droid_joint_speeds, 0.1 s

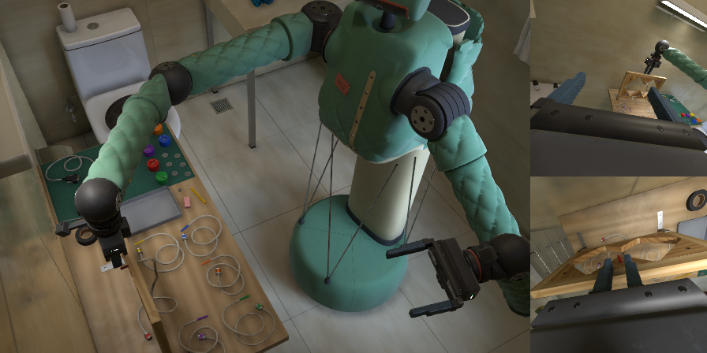R joints 94 4 -75 53 -99 102 58, 982 99 290, 6 -1 -100, -18 -98 0, 22. L joints 6 54 43 125 -92 63 -3, 598 582 454, 91 -42 -7, -41 -91 6, 110. Torso joints 647. Camera 1101 814 1343, -39 -51 -77, -80 61 0

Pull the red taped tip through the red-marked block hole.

[-0.11, 0.00, -0.03, 0.00, 0.04, 0.01, 0.00, 0.80, 0.00, 0.00, 0.01, 0.00, 0.00, 0.00, 0.00, 0.00, 0.000]
